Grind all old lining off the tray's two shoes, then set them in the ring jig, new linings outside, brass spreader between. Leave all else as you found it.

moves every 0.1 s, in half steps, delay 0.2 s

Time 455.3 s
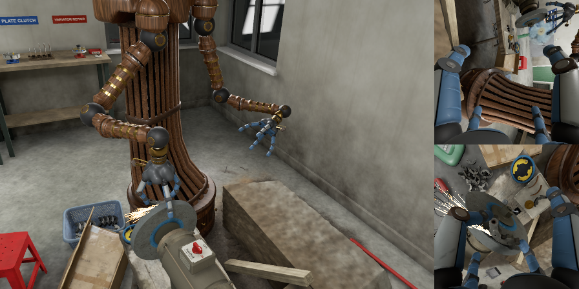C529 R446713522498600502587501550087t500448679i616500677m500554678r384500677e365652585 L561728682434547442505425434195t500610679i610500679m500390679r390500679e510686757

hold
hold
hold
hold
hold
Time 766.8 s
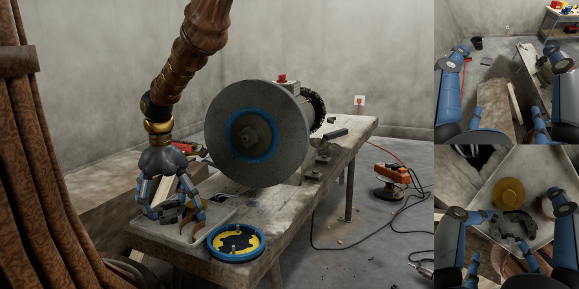C517 R464608454500600499442499418088t500446678i616500677m500553678r384500677e506470391 L367433559564550558572434477195t500610679i610500679m500390679r390500679e283465449

R494436493
R494414484500504500500
R512400473500520500500
R534396465500536500500
R549394459500546500500
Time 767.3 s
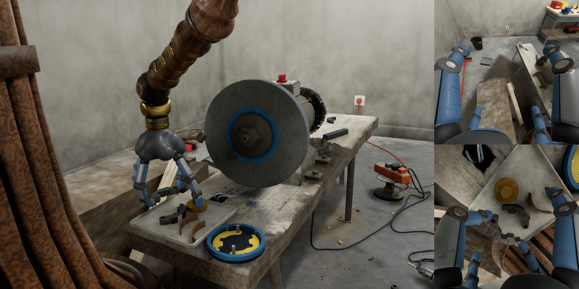C517 R464592452500600500440500420088t500446678i616500677m499553678r384500677e515463381 L367433559564550558571434477195t500610679i610500679m500390679r390500679e283465449

R557392458500552500500
R561392457497556501500
R562392456497556501500
R562392456500556500500
R562392456500556500500
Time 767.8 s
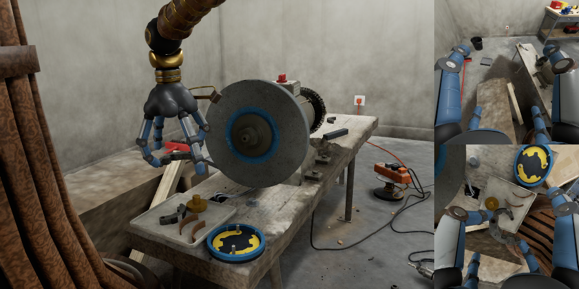C517 R478562440500600500410500456088t500446678i616500677m499553678r384500677e519447354 L367433559564550558571434477195t500610679i610500679m500390679r390500679e283465449

R561394457498558499500
R561394462498558499500
R565402477497560501500
R567414497495564502500
R565436531493566501500
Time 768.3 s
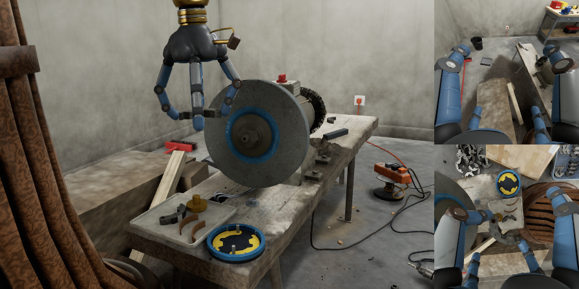C517 R495532428500600500400500508088t500446678i616500677m499553678r384500677e511433330 L367433559564550558571434477195t500610679i610500679m500390679r390500679e283465449

R562460561493566501500
R559482584491564500500
R552496594489560500500
R540506586491546500500
R532514569494532499500e506544575
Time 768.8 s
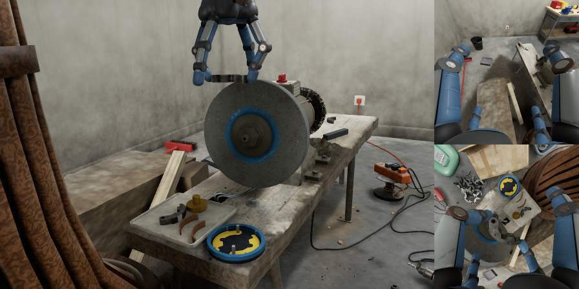C517 R512520441496600495423501563088t500446678i616500677m499553678r384500677e504452346 L367433559564550558572434477195t500610679i610500679m500390679r390500679e283465449

R523520550496518498500m502459483e529508544
R515522535499508497500e530496522
R512524527
R511524525
R505516518m499459483
